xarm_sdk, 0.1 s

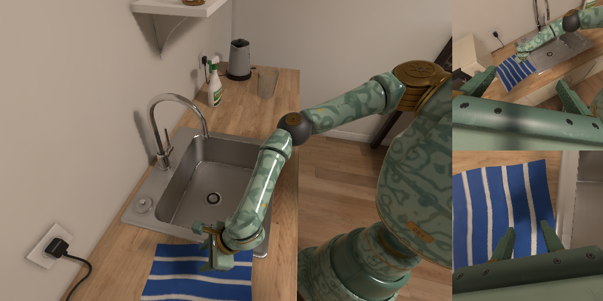R 650 -267 957, 44 -24 -86, -46 -89 1, 47. L 360 56 1390, 41 -73 -55, -89 -19 -41, 110. Camera 708 -55 1605, -37 -60 -71, -86 51 1
right.set_servo_cartesian([649.5, -266.8, 957.1, 179.2, -30.3, -27.3])
right.set_gripper_position(363)
left.set_servo_cartesian([360.4, 55.7, 1389.8, -143.6, -46.6, -106.0])
left.set_gripper_position(850)

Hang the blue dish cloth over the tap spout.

right.set_servo_cartesian([651.1, -265.2, 952.5, 179.2, -30.3, -27.3])
left.set_servo_cartesian([360.3, 55.7, 1389.8, -143.5, -46.6, -106.0])
